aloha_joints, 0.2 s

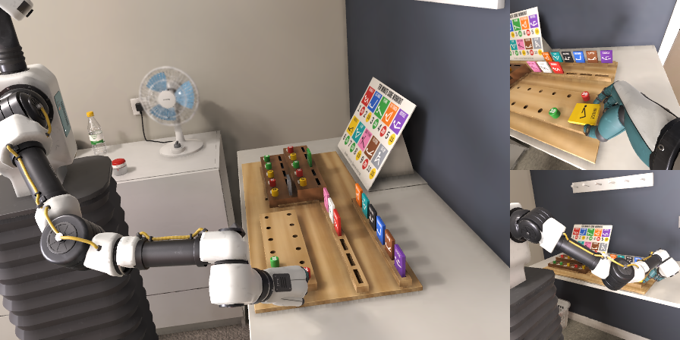R joints 19 48 63 94 -60 -7, 506 -464 957, 12 70 -71, 98 -18 0, 29, tips 15 16 124, 15 76 125, 6 44 64, -10 42 57, -21 41 51. Torso joints 457. Base. Camera 323 -1244 1574, 17 90 -39, 96 -24 -12
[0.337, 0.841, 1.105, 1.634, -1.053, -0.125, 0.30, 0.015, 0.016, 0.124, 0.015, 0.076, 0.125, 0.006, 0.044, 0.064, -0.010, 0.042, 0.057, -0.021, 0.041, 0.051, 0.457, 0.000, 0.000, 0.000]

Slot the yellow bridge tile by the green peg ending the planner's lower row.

[0.327, 0.859, 1.135, 1.641, -1.052, -0.098, 0.15, 0.015, 0.028, 0.122, 0.016, 0.064, 0.123, 0.006, 0.045, 0.063, -0.010, 0.042, 0.056, -0.021, 0.042, 0.050, 0.457, 0.000, 0.000, 0.000]
